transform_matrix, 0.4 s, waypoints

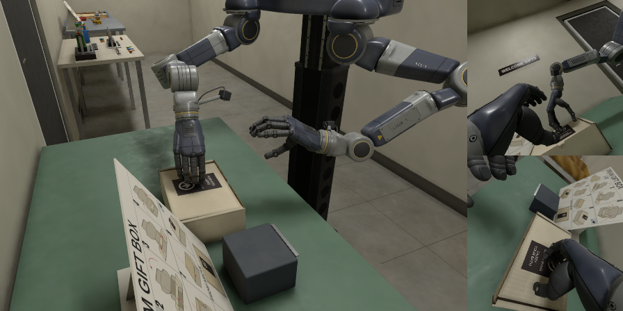R 509 66 877, -9 -14 -99, 54 82 -17, 52, tips 15 13 124, 21 80 125, 4 80 125, -13 81 122, -28 83 109. L 376 170 951, 63 -64 -44, -38 25 -89, 73, tips 15 -3 125, 21 -90 126, 4 -90 126, -13 -91 122, -27 -91 108. Base. Camera 946 689 1328, -59 -65 -48, -73 68 -2
right matrix: -0.837 0.540 -0.090 0.509 0.548 0.825 -0.141 0.066 -0.001 -0.167 -0.986 0.877; gripper: 0.052; thumb: 0.015 0.013 0.124; index: 0.021 0.080 0.125; middle: 0.004 0.080 0.125; ring: -0.013 0.081 0.122; little: -0.028 0.083 0.109
left matrix: -0.679 -0.381 0.627 0.376 -0.728 0.245 -0.640 0.170 0.091 -0.891 -0.444 0.951; gripper: 0.073; thumb: 0.015 -0.003 0.125; index: 0.021 -0.090 0.126; middle: 0.004 -0.090 0.126; ring: -0.013 -0.091 0.122; little: -0.027 -0.091 0.108
base: 0.000 0.000 0.000

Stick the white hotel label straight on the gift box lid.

right matrix: -0.838 0.538 -0.094 0.483 0.546 0.825 -0.145 0.077 0.000 -0.173 -0.985 0.874; index: 0.021 0.081 0.125; little: -0.027 0.084 0.109
left matrix: -0.680 -0.380 0.627 0.375 -0.728 0.245 -0.640 0.169 0.090 -0.892 -0.443 0.951; thumb: 0.015 -0.002 0.125; middle: 0.004 -0.091 0.126; little: -0.027 -0.093 0.107
